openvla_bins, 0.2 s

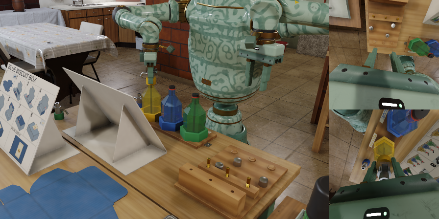R -57 -129 1240, -1 91 41, -2 41 -91, 40. L 262 -73 844, -2 91 41, -62 -34 70, 39. Base. Camera 590, 1 -91 -42

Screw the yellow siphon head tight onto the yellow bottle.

128 128 128 128 201 160 71 128 128 128 128 128 128 90 128 128 128
